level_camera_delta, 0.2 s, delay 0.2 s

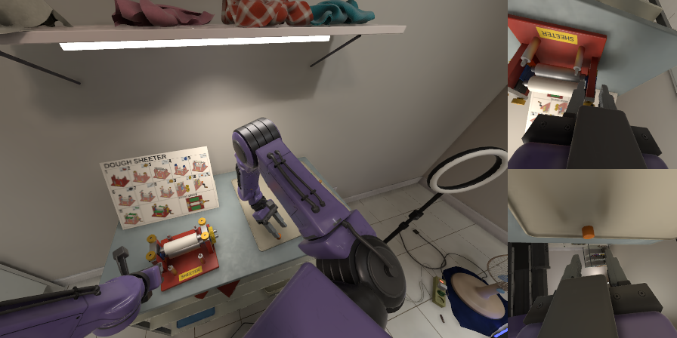R 106 650 350, 61 64 -47, 61 0 79, 46. L -316 591 181, -22 82 53, -92 0 -38, 29. Base. Head -42 42. Camera 718, 0 67 74, 100 0 0

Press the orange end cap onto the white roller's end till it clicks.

R500521499 L500500500 B500500500 E500500
